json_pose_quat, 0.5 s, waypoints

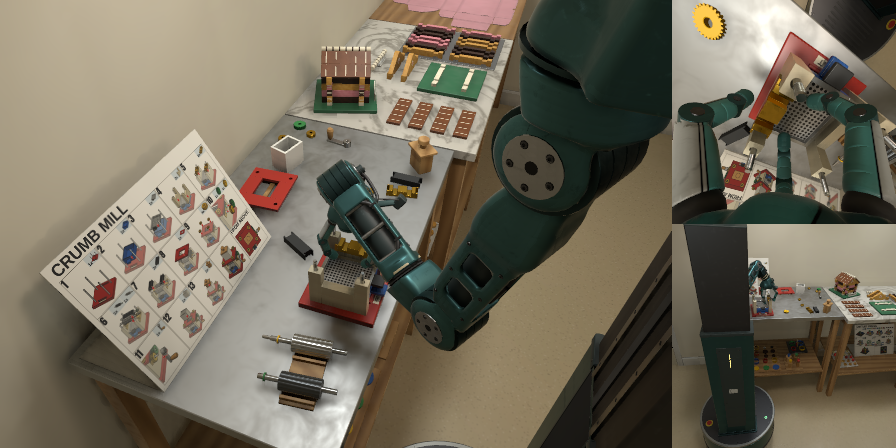R 370 -231 948, 0 -1 -100, -4 100 -1, 66, tips 0 -48 153, 33 19 152, -33 19 152. Base. Camera 130 437 1700, 28 -67 -69, -92 -38 0
{"arm": {"position": [0.370, -0.231, 0.948], "rotation": [0.000, 0.022, -1.000, 0.005], "gripper": 0.066, "thumb": [0.000, -0.048, 0.153], "index": [0.033, 0.019, 0.152], "middle": [-0.033, 0.019, 0.152]}, "base": [0.000, 0.000, 0.000]}

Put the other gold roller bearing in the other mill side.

{"arm": {"gripper": 0.061, "thumb": [0.000, -0.040, 0.153], "index": [0.033, 0.019, 0.153]}}
